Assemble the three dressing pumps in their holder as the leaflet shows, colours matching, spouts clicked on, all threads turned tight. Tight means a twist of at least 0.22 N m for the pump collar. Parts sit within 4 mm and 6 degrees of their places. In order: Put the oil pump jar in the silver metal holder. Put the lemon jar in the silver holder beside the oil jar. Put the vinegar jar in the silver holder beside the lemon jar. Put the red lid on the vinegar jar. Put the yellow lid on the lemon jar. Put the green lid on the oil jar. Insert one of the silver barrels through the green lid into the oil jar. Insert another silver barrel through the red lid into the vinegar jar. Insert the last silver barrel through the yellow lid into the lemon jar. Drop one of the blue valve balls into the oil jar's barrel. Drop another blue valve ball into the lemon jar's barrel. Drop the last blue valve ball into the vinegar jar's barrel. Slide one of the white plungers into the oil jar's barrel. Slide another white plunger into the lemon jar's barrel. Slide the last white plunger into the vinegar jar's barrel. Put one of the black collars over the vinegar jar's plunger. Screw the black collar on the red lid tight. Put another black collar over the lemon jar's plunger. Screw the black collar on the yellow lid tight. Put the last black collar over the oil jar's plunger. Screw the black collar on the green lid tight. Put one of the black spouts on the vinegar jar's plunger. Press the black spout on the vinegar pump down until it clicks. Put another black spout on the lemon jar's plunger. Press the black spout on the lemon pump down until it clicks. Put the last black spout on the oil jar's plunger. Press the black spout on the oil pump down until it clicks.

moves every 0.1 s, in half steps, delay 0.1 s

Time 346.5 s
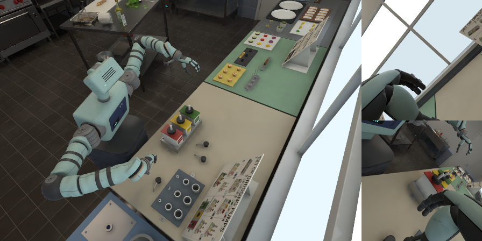C551 R451717357499600500533500594049t513508604i520570605m505570605e374670318 L507683498548585477424553537057t513495604i520427606m505426606e419672570

R513578495 L503476540497482493500
R504562499 L502484525500490496500
R500542500 L500492511501496497500
R498524501
hold
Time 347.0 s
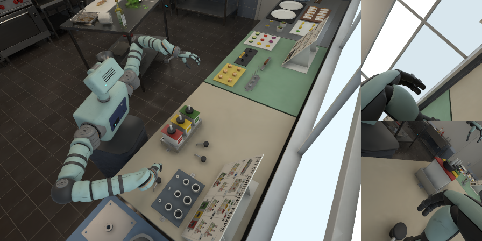C551 R454735355500600500533500594049t513508604i520570605m505570605e380676316 L509679505555582482423558526057t513495604i520427606m505426606e414672571

hold
hold
R497498499
hold
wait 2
R498506501500508500500t500505500i500495500m500495500 L496496500
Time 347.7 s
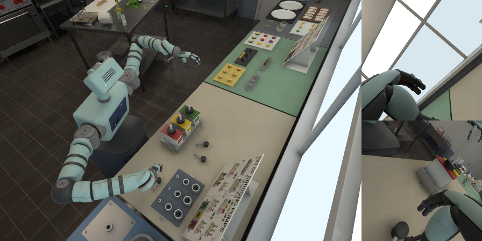C551 R454736355500600500533500594049t513508604i520570605m505570605e380676316 L509679505555582482423558526057t513495604i520427606m505426606e414672571

R498518501500516500500
R496532500500522500500t500505500
R496542500500522500500t500505500i500498500m500498500
R497540499500514500500t500501500 L498498501
R498530501t500505500i500496500m500497500
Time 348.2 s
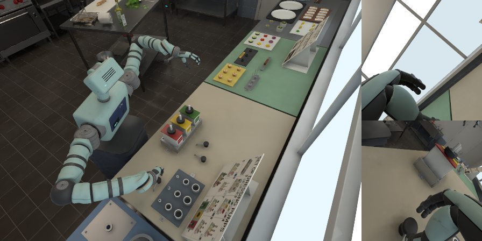C551 R454745355499600500548500588038t513515604i520565605m505565605e379679315 L508679505555582482423558526057t513495604i520427606m505426606e414672571

R498514501499502498500t500499500i500499500m500499500
hold
Ri500502500m500501500
R499508498i500501500
hold
